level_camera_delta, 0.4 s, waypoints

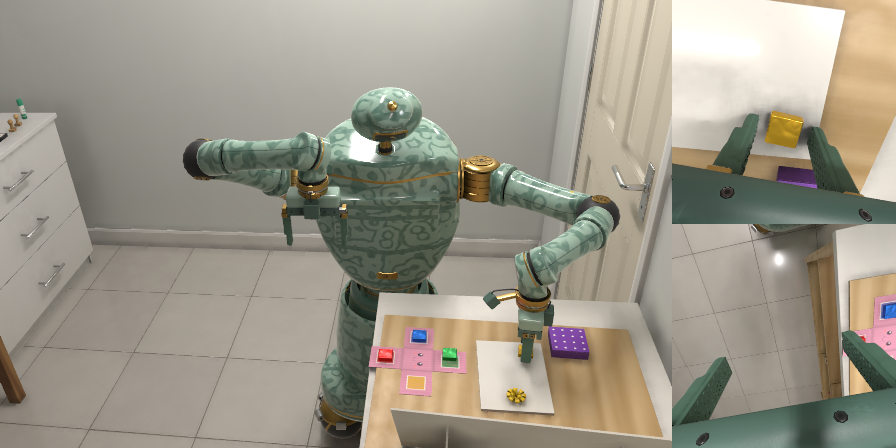R -85 769 1193, 0 100 0, 100 0 -9, 110. L 357 973 1039, 0 100 0, 25 0 97, 50. Base. Camera 1005, -3 52 85, 100 5 0

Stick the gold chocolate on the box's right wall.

R500500500 L500499500500500500470 B500500500
